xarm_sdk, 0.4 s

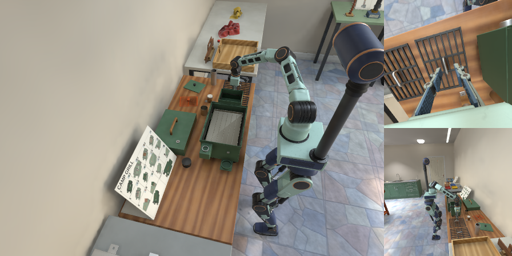R 391 -495 76, -1 0 -100, 4 100 0, 38. Base. Camera 301 971 1304, 19 -65 -74, -97 -23 -5
arm.set_servo_cartesian([391.1, -494.8, 75.9, 179.9, -0.5, 178.0])
arm.set_gripper_position(234)
base.move(0.0, 0.0, 0.0)

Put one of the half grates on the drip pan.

arm.set_servo_cartesian([390.6, -502.9, 45.1, 180.4, -0.6, 177.5])
base.move(0.0, -0.1, 0.0)
